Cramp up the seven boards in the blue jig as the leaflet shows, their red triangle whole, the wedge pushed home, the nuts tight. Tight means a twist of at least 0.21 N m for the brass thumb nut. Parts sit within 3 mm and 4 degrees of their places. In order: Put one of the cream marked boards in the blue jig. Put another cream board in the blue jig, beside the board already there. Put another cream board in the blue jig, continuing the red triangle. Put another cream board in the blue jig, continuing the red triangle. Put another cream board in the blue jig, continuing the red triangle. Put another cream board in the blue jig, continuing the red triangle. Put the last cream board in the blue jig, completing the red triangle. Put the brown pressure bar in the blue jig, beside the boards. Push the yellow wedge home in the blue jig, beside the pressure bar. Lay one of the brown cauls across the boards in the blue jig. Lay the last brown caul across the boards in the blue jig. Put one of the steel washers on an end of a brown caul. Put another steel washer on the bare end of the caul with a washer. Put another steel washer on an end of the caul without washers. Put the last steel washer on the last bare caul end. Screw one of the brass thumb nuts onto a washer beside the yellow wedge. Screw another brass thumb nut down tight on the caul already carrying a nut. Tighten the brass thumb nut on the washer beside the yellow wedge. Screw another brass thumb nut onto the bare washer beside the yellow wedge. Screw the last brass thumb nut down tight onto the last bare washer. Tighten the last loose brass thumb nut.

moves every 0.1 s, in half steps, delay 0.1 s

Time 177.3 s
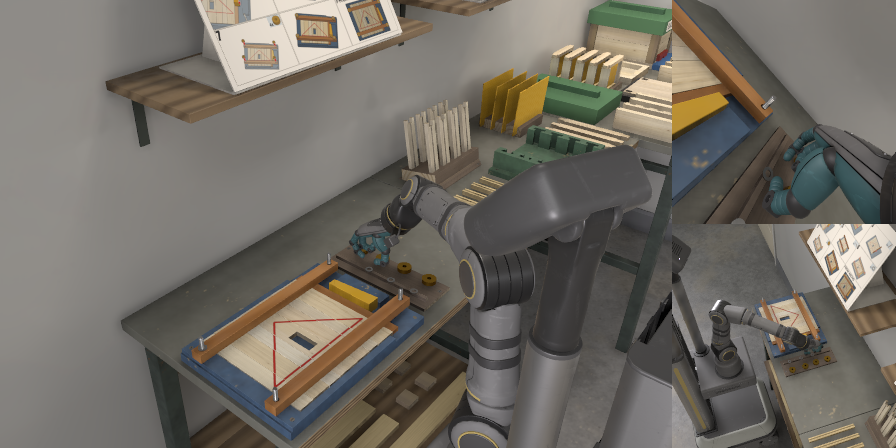C532 R516695522500600500424500565014t514521590i514558592m505537562e555635432

hold
R500504500
hold
hold
Rt501505500i501495500
hold
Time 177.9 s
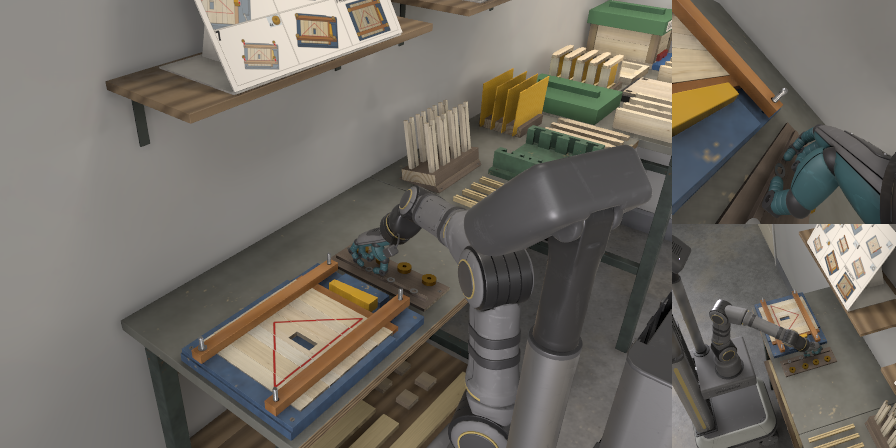C532 R516699522500600501424500565014t514521590i514558591m505537562e555635432

hold
Ri500496501
Rt500501500i500496501
Rt500502500i500495500
Rt500503500i501495500
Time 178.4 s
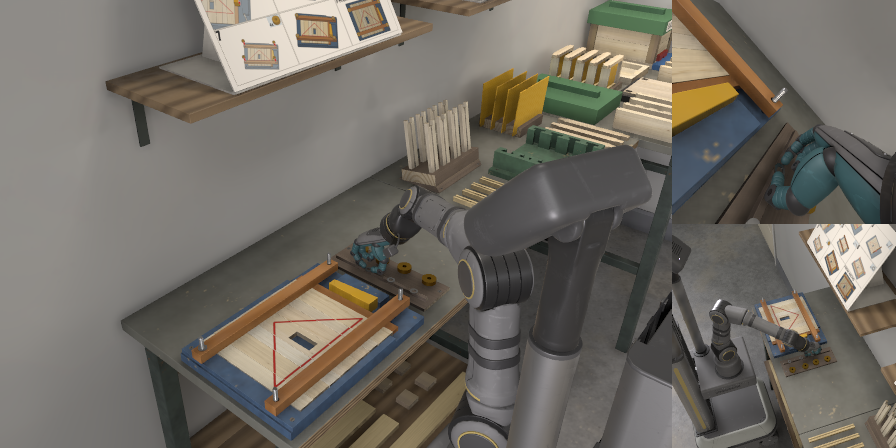C532 R516699522500600501424500565005t515526591i515550592m505537562e555635432

Rt500499500i500499500
Rt500501498i500498498
Rt500504497i500496497m500500497
Rt501506497i501495497
hold
